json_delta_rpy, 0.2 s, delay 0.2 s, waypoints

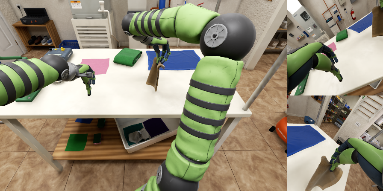R 441 -601 847, -7 -19 -98, -41 -89 20, 5, tips 14 25 146, 23 44 145, 5 46 144. L 566 -254 801, 14 -14 -98, -69 70 -19, 47, tips 15 -10 147, 23 -71 144, 6 -72 144. Camera 31 -61 1236, 51 -52 -69, -71 -70 0

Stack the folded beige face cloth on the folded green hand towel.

{"right": {"position": {"x": 62.8, "y": 9.7, "z": -0.2}, "rotation": {"roll": -2.6, "pitch": 0.2, "yaw": 12.5}, "grip": 0.00, "thumb": {"thumb_x": 1.0, "thumb_y": 17.5, "thumb_z": 0.0}, "index": {"index_x": -3.5, "index_y": -12.1, "index_z": -6.0}, "middle": {"middle_x": 0.4, "middle_y": -6.3, "middle_z": -3.3}}, "left": {"position": {"x": 2.8, "y": 5.0, "z": 1.3}, "rotation": {"roll": -0.2, "pitch": -0.3, "yaw": 0.3}, "grip": 0.40, "thumb": {"thumb_x": 0.1, "thumb_y": 0.1, "thumb_z": 0.0}, "index": {"index_x": 0.0, "index_y": 0.2, "index_z": 0.5}, "middle": {"middle_x": 0.0, "middle_y": -0.1, "middle_z": 0.0}}}
